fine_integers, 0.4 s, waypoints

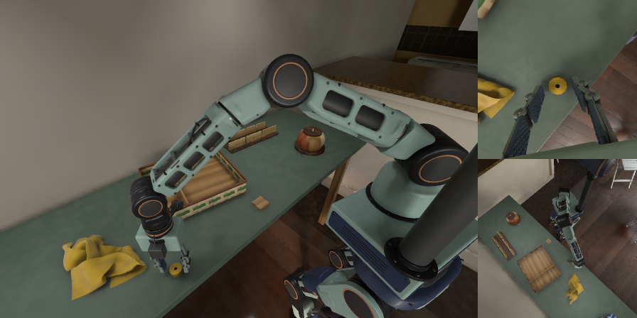R 233 572 40, 1 0 -100, -45 -89 0, 55. Base. Camera -129 544 643, 72 -36 -60, -45 -89 -1
23314,57220,4041,-30531,7321,-187,5458,0,0,0

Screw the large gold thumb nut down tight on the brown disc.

23333,57194,2730,-30624,7120,-157,2758,-7,-25,1
